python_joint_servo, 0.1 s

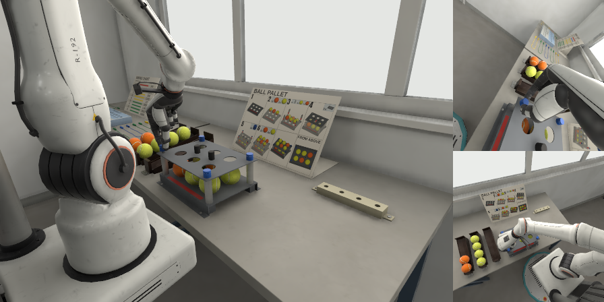R joints -24 -7 134 36 47 -100, 385 276 145, 0 0 -100, 22 98 0, 6, tips 21 46 176, 22 84 178, 9 64 89, -14 60 79, -31 60 72. Torso joints 474. Base. Camera -85 -450 436, 69 63 -37, 66 -75 -4
arm.servo_j([-0.417, -0.124, 2.334, 0.629, 0.820, -1.745])
arm.gripper.move(0.006)
arm.move_thumb(0.021, 0.046, 0.176)
arm.move_index(0.022, 0.084, 0.178)
arm.move_middle(0.009, 0.064, 0.089)
arm.move_ring(-0.014, 0.060, 0.079)
arm.move_little(-0.031, 0.060, 0.072)
torso.move(0.474)
base.move(0.000, 0.000, 0.000)

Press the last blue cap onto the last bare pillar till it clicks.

arm.servo_j([-0.417, -0.119, 2.339, 0.642, 0.810, -1.755])
arm.gripper.move(0.000)
arm.move_thumb(0.023, 0.063, 0.171)
arm.move_index(0.025, 0.068, 0.173)
arm.move_little(-0.030, 0.059, 0.073)
